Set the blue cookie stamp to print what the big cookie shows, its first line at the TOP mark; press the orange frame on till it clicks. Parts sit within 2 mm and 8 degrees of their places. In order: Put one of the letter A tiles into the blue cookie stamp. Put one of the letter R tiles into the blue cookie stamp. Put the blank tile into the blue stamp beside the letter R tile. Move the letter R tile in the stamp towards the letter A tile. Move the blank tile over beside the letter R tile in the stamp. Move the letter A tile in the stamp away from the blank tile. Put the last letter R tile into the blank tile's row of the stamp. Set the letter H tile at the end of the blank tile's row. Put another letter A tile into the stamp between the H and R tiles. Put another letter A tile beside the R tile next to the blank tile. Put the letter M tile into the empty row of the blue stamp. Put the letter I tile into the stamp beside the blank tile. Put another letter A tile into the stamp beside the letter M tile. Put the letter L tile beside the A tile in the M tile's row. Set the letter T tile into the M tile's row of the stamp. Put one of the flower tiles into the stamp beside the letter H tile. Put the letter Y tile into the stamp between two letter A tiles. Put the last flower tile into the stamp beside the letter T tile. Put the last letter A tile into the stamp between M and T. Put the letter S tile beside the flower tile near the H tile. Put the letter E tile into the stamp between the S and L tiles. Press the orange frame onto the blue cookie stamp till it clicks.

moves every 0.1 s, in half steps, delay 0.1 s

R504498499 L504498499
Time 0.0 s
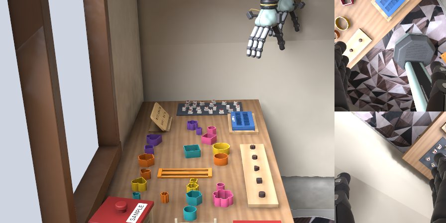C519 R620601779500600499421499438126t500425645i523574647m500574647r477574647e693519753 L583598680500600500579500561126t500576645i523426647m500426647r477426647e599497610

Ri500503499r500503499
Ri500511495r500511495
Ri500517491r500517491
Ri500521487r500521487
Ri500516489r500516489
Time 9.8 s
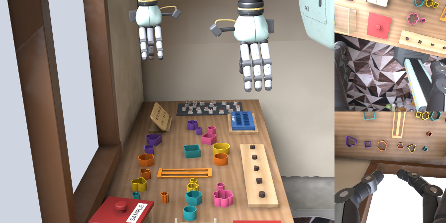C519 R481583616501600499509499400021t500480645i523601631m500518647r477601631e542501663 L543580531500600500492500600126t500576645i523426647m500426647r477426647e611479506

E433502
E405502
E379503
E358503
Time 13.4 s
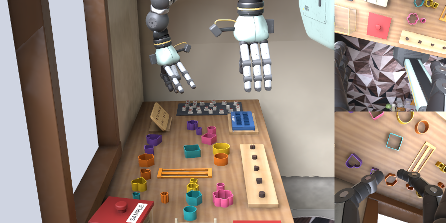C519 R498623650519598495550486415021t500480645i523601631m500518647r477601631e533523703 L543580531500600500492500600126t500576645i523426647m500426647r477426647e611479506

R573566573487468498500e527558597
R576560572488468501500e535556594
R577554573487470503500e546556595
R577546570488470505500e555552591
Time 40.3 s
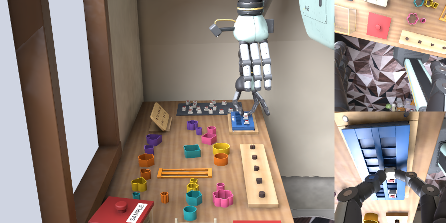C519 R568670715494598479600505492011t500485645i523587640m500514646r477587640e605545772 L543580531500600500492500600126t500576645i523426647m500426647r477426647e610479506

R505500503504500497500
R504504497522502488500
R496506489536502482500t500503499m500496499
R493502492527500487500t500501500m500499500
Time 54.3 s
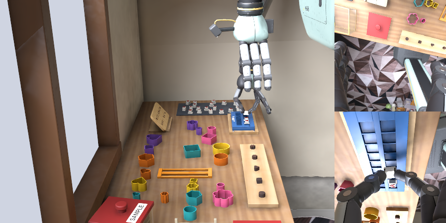C519 R568666711490598481599508491011t500485645i523594637m500513646r477587641e606544772 L543580531500600500492500600126t500576645i523426647m500426647r477426647e610479506

R501518498
R503512499
hold
R503502499
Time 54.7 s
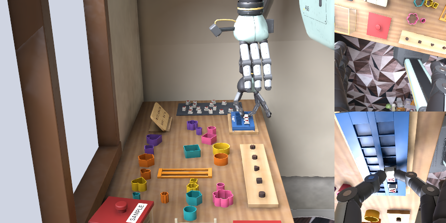C519 R568670711489597479599509490011t500485645i523594637m500513646r477587641e605546772 L543580531500600500492500600126t500576645i523426647m500426647r477426647e610479506

R504500502
R505500503504500497500
R502504496522502488500
R496506491536502482500t500503499m500495498
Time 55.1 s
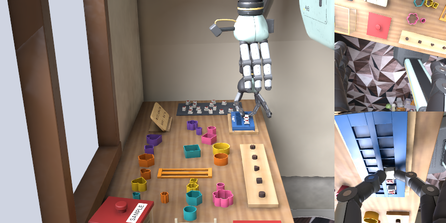C519 R568670711490598480599509490011t500485645i523594637m500513646r477587641e605546772 L543580531500600500492500600126t500576645i523426647m500426647r477426647e610479506

R495504493527502487500t500501500m500499500
Rt500499500m500501500
R502498501504500500500
Rm500501500
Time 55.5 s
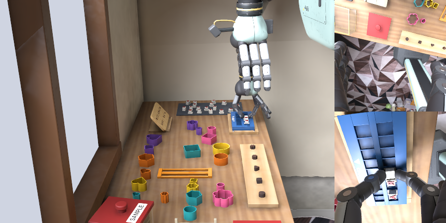C519 R568671710498600498599501489013t500484645i523594637m500514646r477587641e597556768 L543580531500600500492500600126t500576645i523426647m500426647r477426647e610479506

R503500499500500500500t500498500
Rt500497500m500503500
hold
Rt500497500m500502500
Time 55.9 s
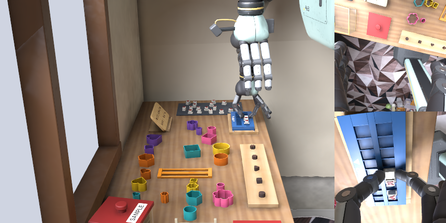C519 R568671710498600498599502489016t500482645i523594637m500516646r477587641e596556768 L543580531500600500492500600126t500576645i523426647m500426647r477426647e610479506

hold
Rt500499500
R502498501
R500496500
R501494498i500502498r500504498
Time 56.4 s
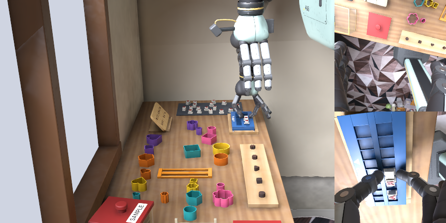C519 R568671710498600498599501489019t500480645i523594637m500517646r477587641e596556768 L543580531500600500492500600126t500576645i523426647m500426647r477426647e610479506

R503492499i500505496m500501500r500510494
Rr500511492
Ri500504497r500509493
Ri500504496
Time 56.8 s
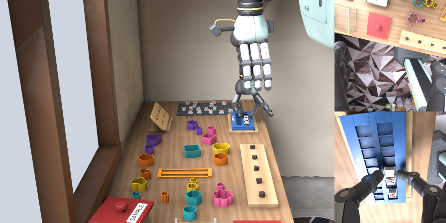C519 R568670710498600498599502489020t500480645i523596635m500518646r477596635e596556768 L543580531500600500492500600126t500576645i523426647m500426647r477426647e610479506

Ri500504496r500507494
R501496498r500507494
R503484499i500506495r500504496
R502472496t500501500m500499500r500502498
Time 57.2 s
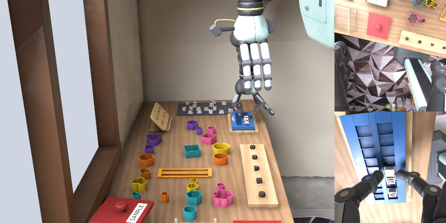C519 R568670710498600498599501489020t500480645i523597634m500518646r477602630e596556768 L543580531500600500492500600126t500576645i523426647m500426647r477426647e610479506

R500474482501500498500t500503499i500504496m500496499r500499500
R496484464501498494500t500501500i500502498m500499500r500501499
R493494452502498492500
R494500450502498492500e443542467
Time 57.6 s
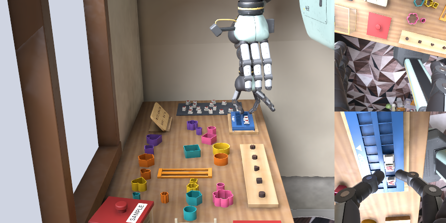C519 R567665705501600498599499490017t500482645i523602630m500516646r477602629e594557767 L543579531500600500492500600126t500576645i523426647m500426647r477426647e610479506

R497504462504498493500i500501499
R498506477
hold
R504500497
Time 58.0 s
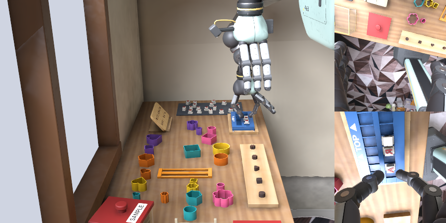C519 R566666698505600500599495491018t500481645i523602629m500516646r477603629e584564762 L543580531500600500492500600126t500576645i523426647m500426647r477426647e610479506

hold
hold
R501504498499504502500
R502508496499508506500
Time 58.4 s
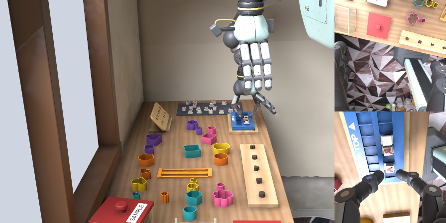C519 R566666698505600500599495491018t500481645i523603629m500516646r477603629e584565762 L543580531500600500492500600126t500576645i523426647m500426647r477426647e610479506

R504516500
R504522500
R503518499
R500510500
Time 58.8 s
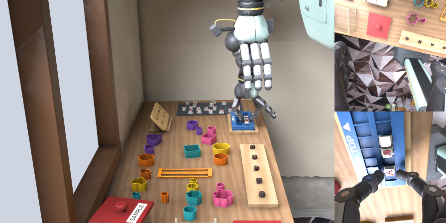C519 R566670697503600500599497487018t500481645i523603629m500516646r477603629e585566762 L543580531500600500492500600126t500576645i523426647m500426647r477426647e610479506

R500504500
R502502501t500502500m500499501
Rt500505500m500496501
R502500501t500503499i500499501m500496499r500498502
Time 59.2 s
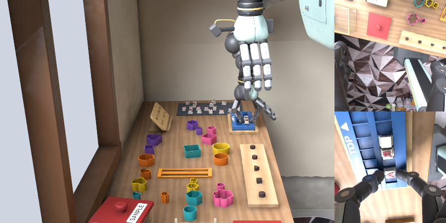C519 R566671697503600500599497487016t500482645i523603629m500516646r477603629e585567761 L543580531500600500492500600126t500576645i523426647m500426647r477426647e610479506

Rt500505498i500495505m500494498r500495505
Ri500494505r500494505
Ri500494505r500494505
Ri500494505r500494505
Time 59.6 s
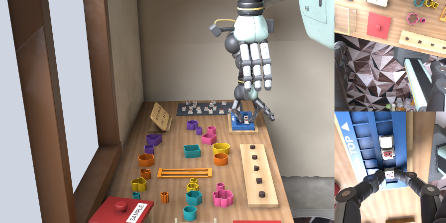C519 R566672697502600500599497487013t500483645i523598633m500513646r477598633e585567761 L543580531500600500492500600126t500576645i523426647m500426647r477426647e610479506

Ri500494505r500494505
Ri500495503r500496503
Ri500499500r500499500
hold
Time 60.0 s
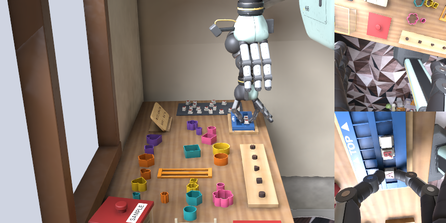C519 R566672697502600500599498487013t500483645i523592638m500513646r477593637e585567761 L543580531500600500492500600126t500576645i523426647m500426647r477426647e610479506

R503496499
R503492499
R502486501t500505499m500496499
R502482501
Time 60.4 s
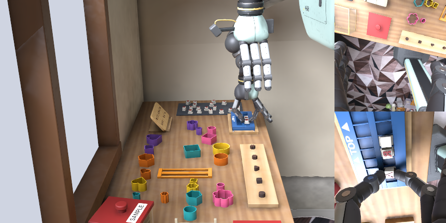C519 R566671697503600500599497487011t500484644i523589640m500513646r477589640e585566762 L543580531500600500492500600126t500576645i523426647m500426647r477426647e610479506

R501480498m500495498
R501480498499500502500
R503486495489498508500m500494498
R504494488479496514500
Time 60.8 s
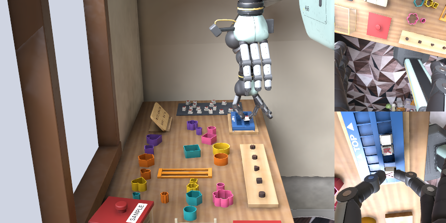C519 R566667697501600498599499488011t500484645i523589640m500513646r477589640e586565762 L543580531500600500492500600126t500576645i523426647m500426647r477426647e610479506

R506498488475494514500
R505498489477492515500
R503498495485496512500
R501498498
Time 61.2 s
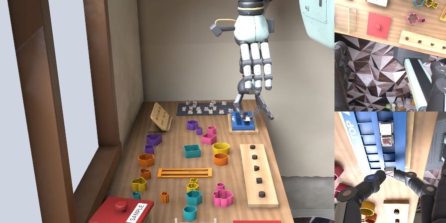C519 R567666695491598482599508492011t500484645i523589640m500513646r477589640e596557768 L544579531500600500492500600126t500576645i523426647m500426647r477426647e610479506

hold
hold
R504510497498500508500
R504518497497500514500
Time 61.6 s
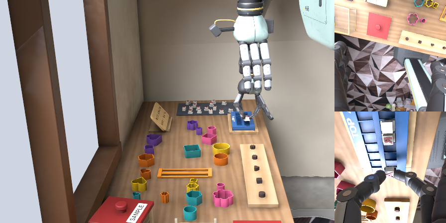C519 R566666694489597481599509491011t500484645i523589640m500513646r477589640e598555769 L543580531500600500492500600126t500576645i523426647m500426647r477426647e610479506

R504516500496500512500
R504510502
R502506501
hold
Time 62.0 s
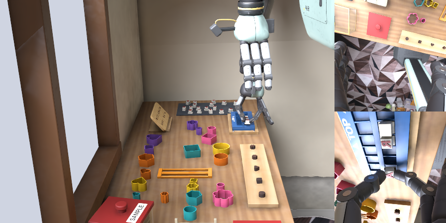C519 R567670694483596479598516491011t500484645i523589640m500513646r477589640e600555769 L543579531500600500492500600126t500576645i523426647m500426647r477426647e610479506

R504500502
R505500503503500499500
R504504497516500490500
R500506491530502484500e427564463
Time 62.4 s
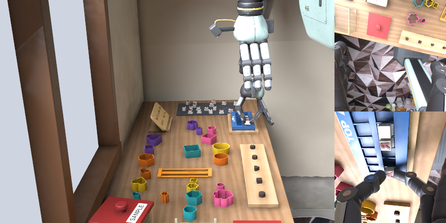C519 R567670695484597481599514491011t500484645i523589640m500512646r477589640e600555769 L543580531500600500492500600126t500576645i523426647m500426647r477426647e610479506

R495504493531502487500t500502499i500503498m500497499r500503498
R493500496519500494500t500501500i500501500m500501500r500501500
Rt500499500
Rm500501500
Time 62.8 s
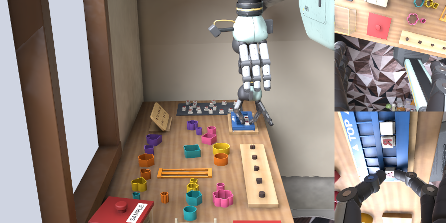C519 R566671693492600497599508492012t500484645i523589640m500514646r477589640e588566763 L543580531500600500492500600126t500576645i523426647m500426647r477426647e610479506

Rt500498500i500499500r500499500
R502500501t500498500i500500501m500501500r500500501
Rt500497500m500502500
Rm500502500
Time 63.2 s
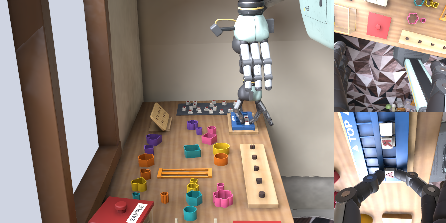C519 R566671694492600498599508492015t500482645i523589640m500515646r477589640e587566762 L543580531500600500492500600126t500576645i523426647m500426647r477426647e610479506

Rm500502500
Ri500501499m500502500
Rm500501500
hold
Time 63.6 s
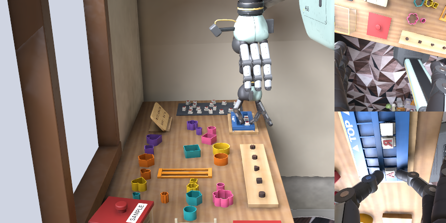C519 R566671693492600498599508492018t500480645i523587642m500516646r477587641e587566762 L543580531500600500492500600126t500576645i523426647m500426647r477426647e610479506

R503496499
R503492499
R500492500i500507495r500507495
Ri500512492m500501501r500506496
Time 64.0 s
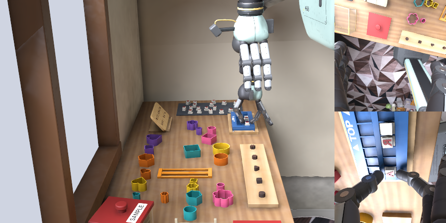C519 R567670693492600498599508492019t500480645i523585643m500517646r477587641e587566762 L543580531500600500492500600126t500576645i523426647m500426647r477426647e610479506

Ri500511493r500511492
Ri500514489r500508494
Ri500508493m500501500r500505496
R502492501i500507494r500504496
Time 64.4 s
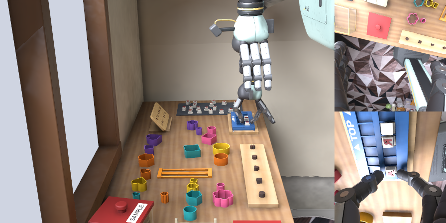C519 R566670693492600498599508492020t500480645i523597634m500518647r477597634e587566763 L543580531500600500492500600126t500576645i523426647m500426647r477426647e610479506

R503478499r500505496
R499474511500506500500r500505495
R494484533501518498500i500501499
R491494563500532496500i500501499
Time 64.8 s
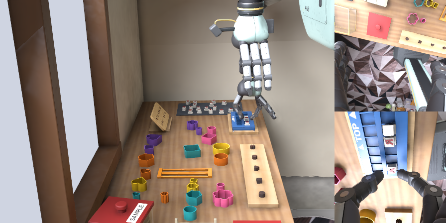C519 R566666695492600498599508489020t500480645i523602630m500518647r477601630e587564763 L543580531500600500492500600126t500576645i523426647m500426647r477426647e610479506

R483498590499546493500
R481498609499554493500
R481498613499556493500
R479498613497558492500
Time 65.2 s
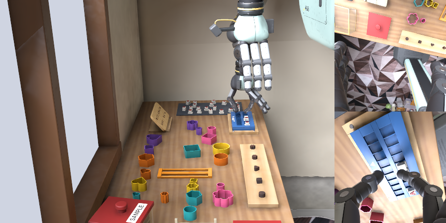C519 R563666712496600500592503460021t500480645i523602629m500518647r477602629e596553769 L543580531500600500492500600126t500576645i523426647m500426647r477426647e610479506

R479498613496558494500
R480502606496554494500
R483506590496544494500
R489514566497534496500
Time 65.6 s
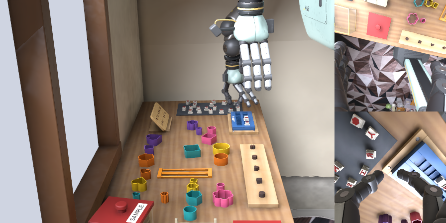C519 R558666739502600497563496423021t500480645i523603629m500518647r477602629e603545771 L543580531500600500492500600126t500576645i523426647m500426647r477426647e610479506

R494524544498522499500
R498524521500512500500
R501512507
hold
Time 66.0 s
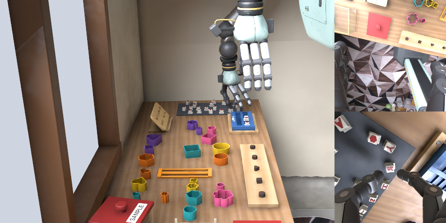C519 R556671748503600495551494414021t500480645i523603629m500518647r477602629e603545771 L543580531500600500492500600126t500576645i523426647m500426647r477426647e610479506

hold
hold
hold
R501512498
R502524496500498500500
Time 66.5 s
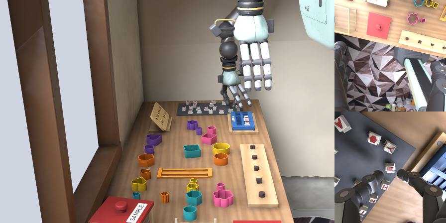C519 R556671748503600496551495414021t500480645i523603629m500518647r477602629e603545771 L543580531500600500492500600126t500576645i523426647m500426647r477426647e610479506

R502522496
R501514498t500502500m500498500
R501508498t500505500m500495500
Rt500505500m500495500
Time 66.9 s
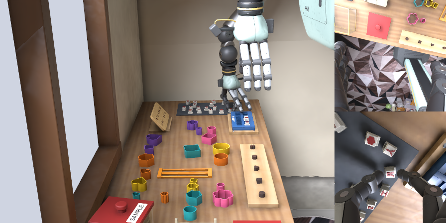C519 R556675747503600495552495415021t500480645i523603629m500518647r477602629e601548771 L543580531500600500492500600126t500576645i523426647m500426647r477426647e610479506

R503498499t500502499m500497499
Rt500505498i500495504m500493497r500499502
Ri500494505r500497503
Ri500494505m500494498r500494505
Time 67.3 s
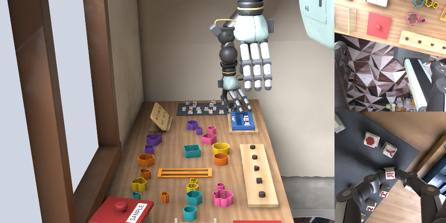C519 R556676747503600496552495415012t500484645i523602630m500514646r477602629e601549771 L543580531500600500492500600126t500576645i523426647m500426647r477426647e610479506

R503494499i500494505r500494505
R503488499i500494505r500494505
R501476498i500493505r500494505
R502464496500498500500i500496503r500493505
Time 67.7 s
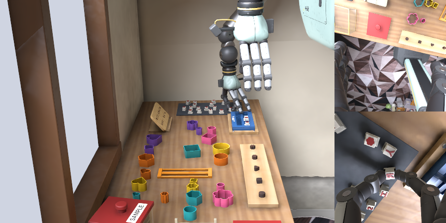C519 R556675747503600496552495415011t500485644i523594636m500513646r477596634e602548771 L543580531500600500492500600126t500576645i523426647m500426647r477426647e610479506

R508454484500484504500r500496503
R517450466498468508500
R527464446496448512500
R535480430495432515500
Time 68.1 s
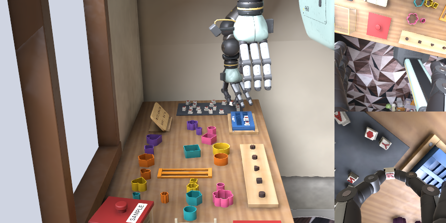C519 R558666744500600495562496422011t500485644i523591639m500513646r477591639e606542772 L543580531500600500492500600126t500576645i523426647m500426647r477426647e610479506

R538492425492426516500
R537498427489428512500
R530502437488436510500
R526506448489448508500
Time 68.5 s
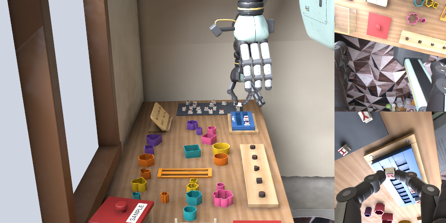C519 R565664728494599488593502464011t500485644i523591639m500513646r477591639e609538772 L543580531500600500492500600126t500576645i523426647m500426647r477426647e610479506

R518508464493466505500
R513510479496480504500
R505506491496490503500
hold
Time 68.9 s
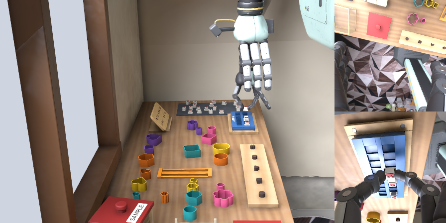C519 R568665720494598481599505490011t500485644i523591639m500513646r477591639e608539772 L543580531500600500492500600126t500576645i523426647m500426647r477426647e610479506

hold
hold
R500512500
R500522500
R501520498
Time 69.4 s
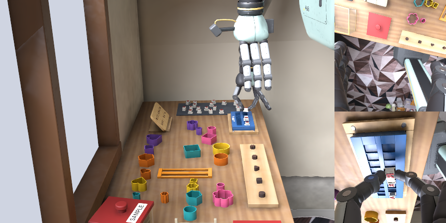C519 R568667719493598480600505493011t500485644i523591639m500513646r477591639e608540772 L543580531500600500492500600126t500576645i523426647m500426647r477426647e610479506

R502512501502500501500
hold
R503500499
R504500502
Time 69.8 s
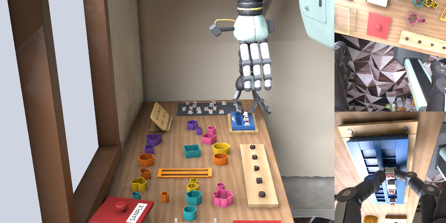C519 R568670720493598480600506493011t500485644i523591639m500513646r477591639e607543772 L543580531500600500492500600126t500576645i523426647m500426647r477426647e610479506

R505500503503500499500
R502504496520502492500
R498506490537502485500t500503499m500497499
R496502491528502489500t500501500m500499500
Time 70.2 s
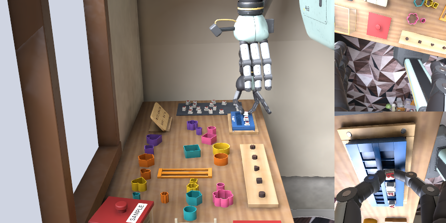C519 R569671720494598483600505493011t500485644i523591639m500513646r477591639e605545772 L543580531500600500492500600126t500576645i523426647m500426647r477426647e610479506

Rt500499500m500501500
R502500501503500499500
Rt500498500
Rt500498500m500501500
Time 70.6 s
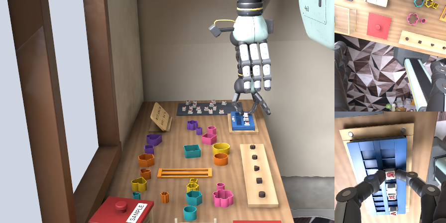C519 R568671719500600498600499492013t500484644i523590639m500515646r477591639e600552770 L543580531500600500492500600126t500576645i523426647m500426647r477426647e610479506

Rt500497500m500502500
Rt500497500
hold
Rt500497501
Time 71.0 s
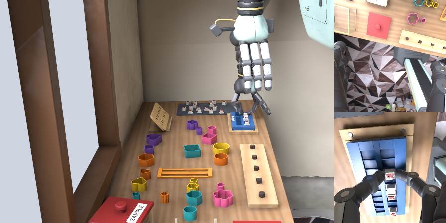C519 R568671719501600498600499492016t500483644i523590639m500516646r477591639e600552770 L543580531500600500492500600126t500576645i523426647m500426647r477426647e610479506

R503498499
R503494499
R500492500
R500494500i500505496m500501500r500505496
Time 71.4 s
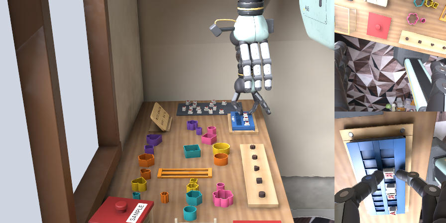C519 R568671719501600498600499492018t500480645i523590639m500516646r477591639e600552770 L543580531500600500492500600126t500576645i523426647m500426647r477426647e610479506

Ri500508494r500508494
R503498499i500509493m500501500r500509493
Ri500507494m500501500r500507494
R503496499i500505496r500505496
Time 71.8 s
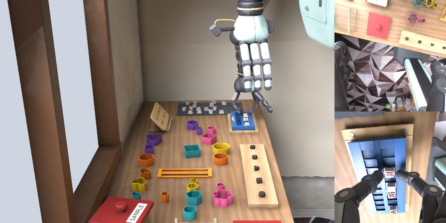C519 R568670719501600498600499492020t500480645i523598633m500517646r477598633e600551770 L543580531500600500492500600126t500576645i523426647m500426647r477426647e610479506

R503484499
R499474502i500502498
R488478514500498500500
R476488530501494498500
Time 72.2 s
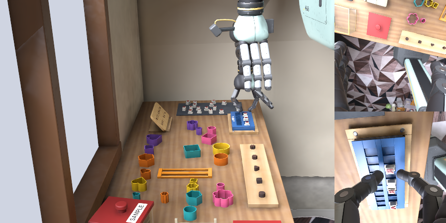C519 R568667719501600498600499492020t500480645i523602630m500518646r477602629e601550770 L543580531500600500492500600126t500576645i523426647m500426647r477426647e610479506

R457494550502490496500
R445498564502488496500
R440498570502488496500
R442500571502488496500
